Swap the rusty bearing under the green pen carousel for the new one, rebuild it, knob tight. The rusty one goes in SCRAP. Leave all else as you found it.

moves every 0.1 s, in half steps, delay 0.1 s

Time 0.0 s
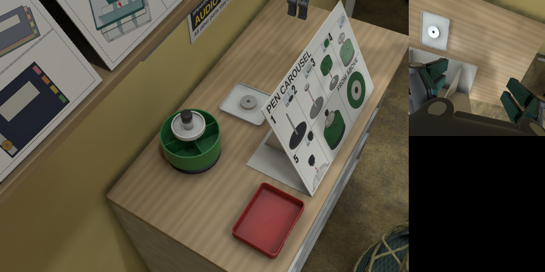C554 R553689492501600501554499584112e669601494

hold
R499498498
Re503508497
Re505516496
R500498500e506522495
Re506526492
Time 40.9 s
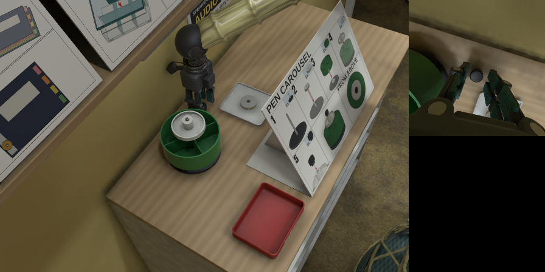C554 R476739452500600500555500584042e589643471

R498402488501498502500e517466489
R496404473500494500500e509466480
R491418448500486500500e499470467
R487434425500478500500e491478461
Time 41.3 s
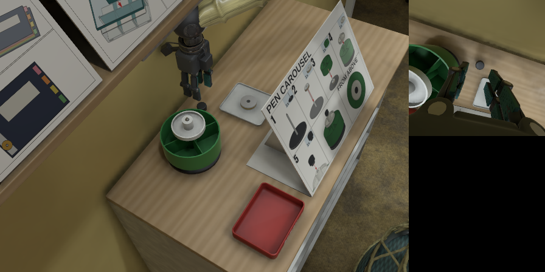C554 R475716448500600500552500586045e592635468

R487442415502474499500e484486456
R484448412500474500500e482488456
R486460411500476500500e479492455
R487472415500478500500
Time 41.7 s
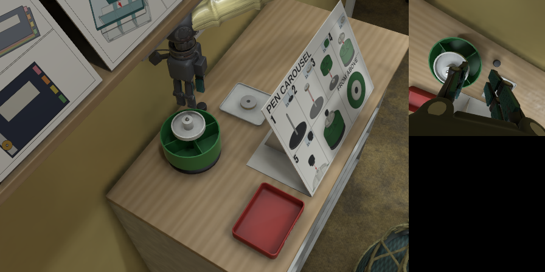C554 R472704429500600501535499594045e589631459

R488486432499482498500
R493494454499488498500
R497498477498494501500
hold
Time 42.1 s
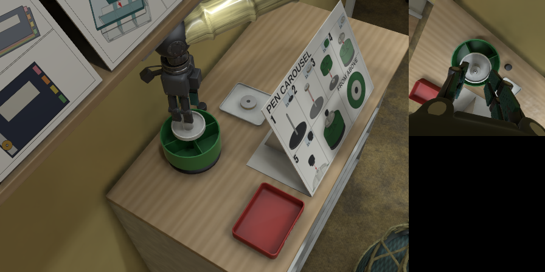C554 R470702416501600501523499597045e585631451

R501500502500500500500
hold
hold
hold
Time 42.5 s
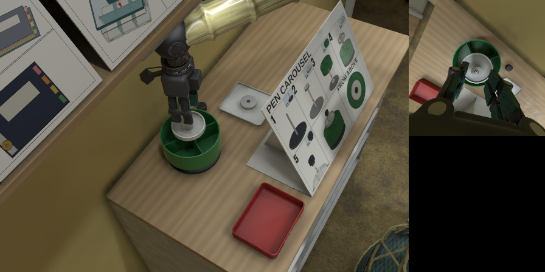C554 R470702416500600501523499597045e585631451

hold
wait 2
R500516500
R500536500
R499544498e493518511
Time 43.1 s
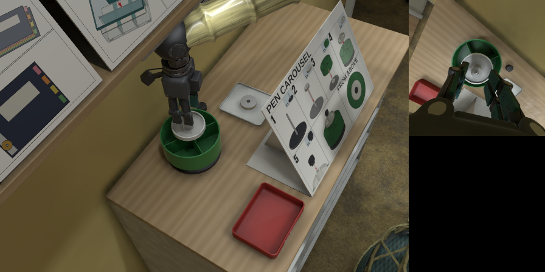C554 R470703416500600501523499597045e585631451

R500538500
R500526500
R500512500
hold
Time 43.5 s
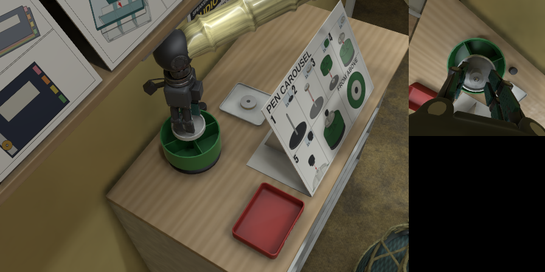C554 R470711416500600500523499597045e583634452

hold
R502500499500500500469
hold
hold
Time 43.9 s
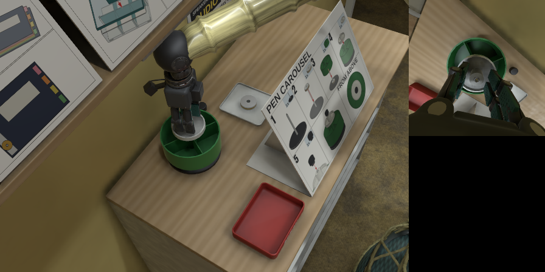C554 R470712416500600500523499597037e583634452

R500498500
hold
hold
R500482500
R500464500
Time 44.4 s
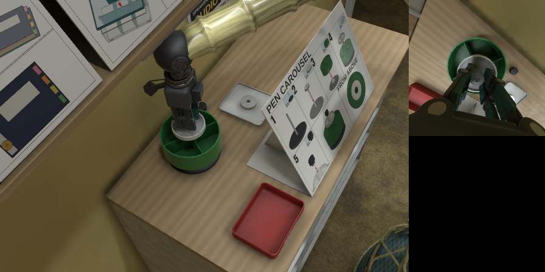C554 R470711416501600500523499597023e583634452

R500442500
R503430503e511482494
R509440514
R516462526
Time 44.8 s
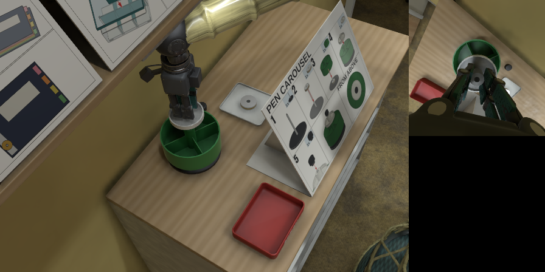C554 R471698416500600501523499597023e585630451

R517484527499502498500
R518498524
R525508537500502500500
R534514555500504500500e534492547
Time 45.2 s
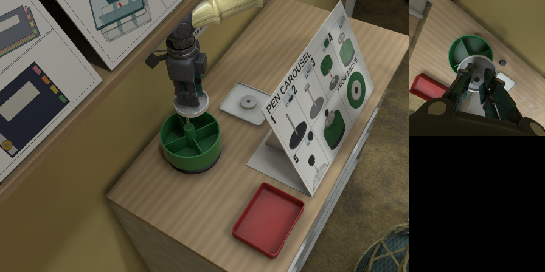C554 R474696422501600500524500597023e589628454

R544524570500506500500e542494561
R549534576500504500500e546496563
R551538577500504500500e548498561
R552538579499506498500e548500559
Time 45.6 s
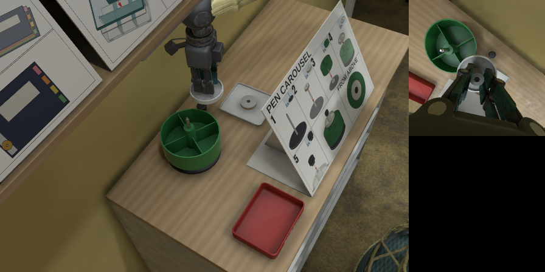C554 R484702438500600500527500596023e599626466

R552538579499506498500e547502557
R552538579502504499500e549506556
R551536577502504499500e549508553
R552536579500506500500e549508550
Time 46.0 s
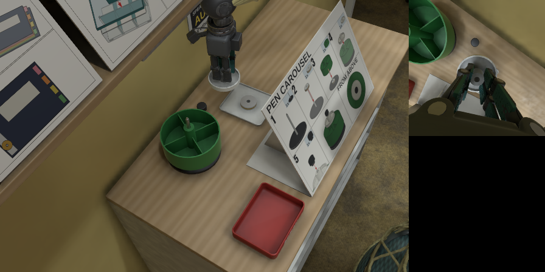C554 R496710455500600500531500595023e609626479

R552538579500506500500e551510549
R551536577500506500500e547512547
R549536579e547512544
R552538579502504499500e546514543
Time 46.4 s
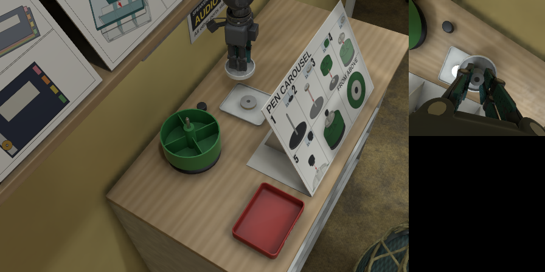C554 R507719473500600500535500594023e621629491

R551538577502506499500e546518543
R548542574500506500500
R538554559500504500500
R526564541
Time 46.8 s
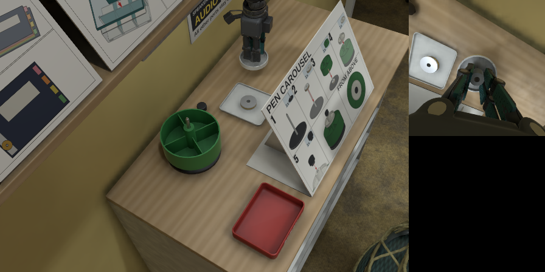C554 R518728490500600500539500592023e631633500

R512558518e500524516
R505544506e495520512
R503524500e494510505
R500510497
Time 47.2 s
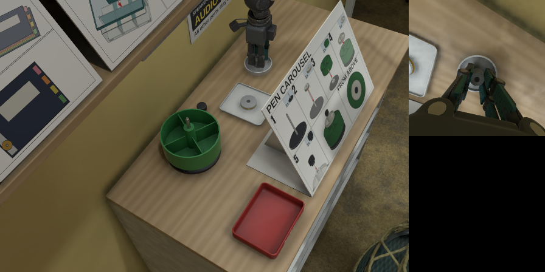C554 R520740494500600500539500592023e632637504

hold
hold
hold
R500500500
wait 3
R499502498500500500521
R499500498
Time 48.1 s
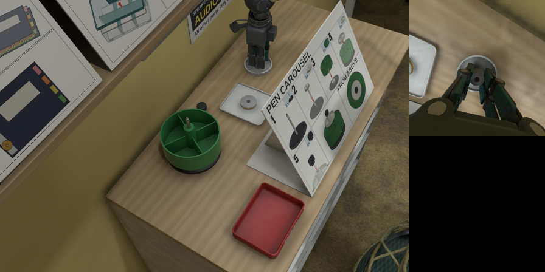C554 R520740494500600500539500592023e632638504

R498486501
R499466498
R493444488
R484432474500498500500e499476483
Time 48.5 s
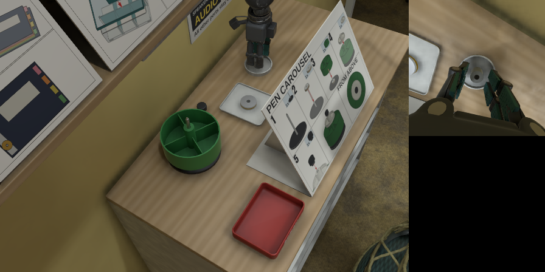C554 R520737494500600500539500592044e633636503

R473444458500488500500e485486481
R464464444500476500500e469494479
R454472429500470500500e456496472
R448472418500470500500e446496466
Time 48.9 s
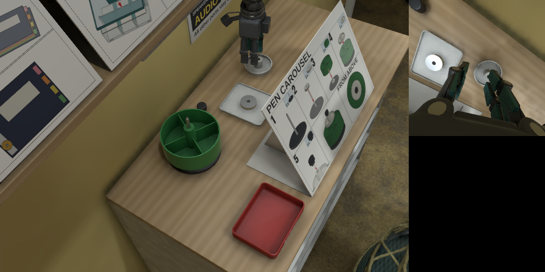C554 R513724484500600500528500596044e630632499

R446470415500470500500e443496462
R446470415500470500500e443498459
R446472415500470500500e444500458
R444470414500470500500e443502456
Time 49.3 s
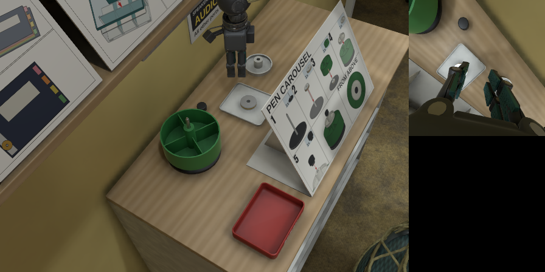C554 R502718465501600500505500600044e618631491

R444470414500470500500e443504456
R446472415500470500500e446506454
R446470415498470501500e447506451
R446470415498470501500e446506446
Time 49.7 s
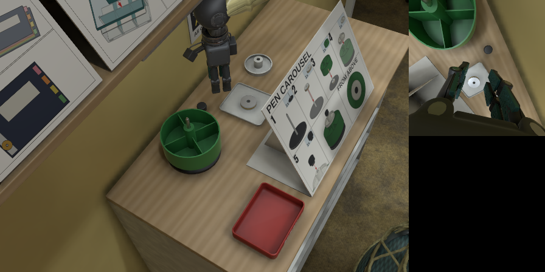C554 R489711446501600500481500598044e605632481

R446470415501470502500e446508444
R446472415501470502500e445512442
R447472417498472501500e448514439
R453474424498474501500e453514443
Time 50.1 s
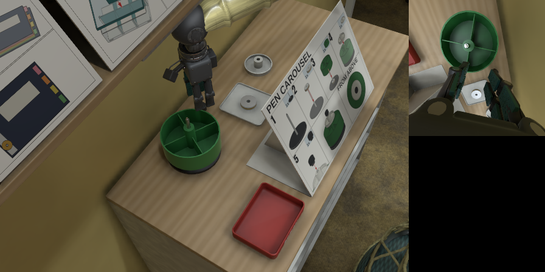C554 R477705427501600500459500591044e592634468

R465480441500480500500e465512454
R477486462501488502500
R488494482500494503500
R496498495
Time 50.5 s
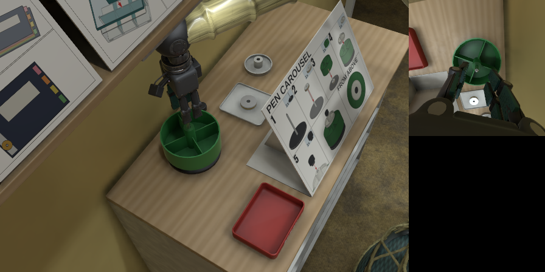C554 R470701416500600500448500585044e584637457

R500500500500500500500
hold
hold
hold
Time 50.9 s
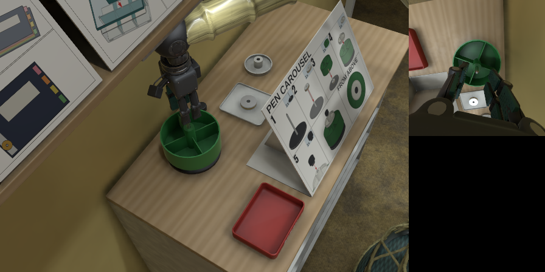C554 R470701415500600500447500585044e583637457

hold
hold
hold
R500512500
R500528500
